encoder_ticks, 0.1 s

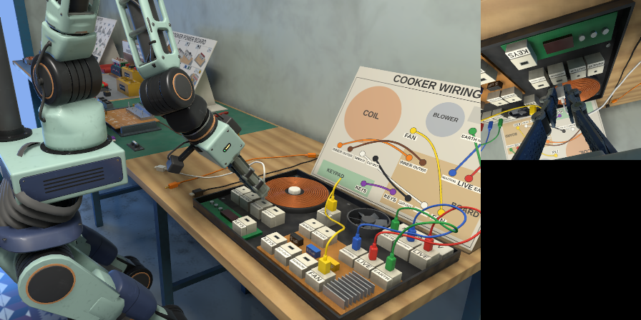R joints 73 20 -4 138 79 40 -145, 288 -316 880, 64 -2 -77, 3 100 0, 15. Torso joints 303. Base. Camera -195 -942 1257, 53 76 -38, 82 -58 0
2873,2275,2007,3615,2945,2506,398,15,303,0,0,2048

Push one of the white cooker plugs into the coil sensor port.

2876,2285,2007,3613,2951,2511,390,0,303,0,0,2048
